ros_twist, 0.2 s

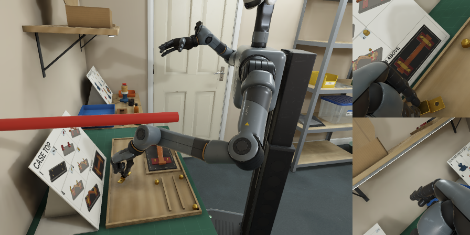R 462 -118 1329, 35 85 -40, 91 -40 -5, 96, tips 17 -13 122, 29 106 123, 6 107 125, -18 107 121. L 544 342 875, 0 0 -100, -100 -9 0, 0, tips 16 -39 123, 24 -53 125, 6 -44 65, -13 -42 58. Base. Camera 218 1036 1440, 15 -91 -38, -98 -19 5

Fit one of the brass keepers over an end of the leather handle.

right_twist: {linear: {x: 0.000, y: 0.000, z: 0.000}, angular: {x: 0.00, y: 0.00, z: 0.00}}
right_gripper: {position: 0.096}
right_thumb: {thumb_x: 0.000, thumb_y: 0.000, thumb_z: 0.000}
right_index: {index_x: 0.000, index_y: 0.000, index_z: 0.000}
right_middle: {middle_x: 0.000, middle_y: 0.000, middle_z: 0.000}
right_ring: {ring_x: 0.000, ring_y: 0.000, ring_z: 0.000}
left_twist: {linear: {x: -0.095, y: -0.136, z: 0.069}, angular: {x: -0.03, y: 0.02, z: -0.85}}
left_gripper: {position: 0.000}
left_thumb: {thumb_x: 0.000, thumb_y: 0.000, thumb_z: 0.000}
left_index: {index_x: 0.000, index_y: 0.000, index_z: 0.000}
left_middle: {middle_x: 0.000, middle_y: 0.000, middle_z: 0.000}
left_ring: {ring_x: 0.000, ring_y: 0.000, ring_z: 0.000}
cmd_vel: {linear: {x: 0.000, y: 0.000}, angular: {z: 0.00}}
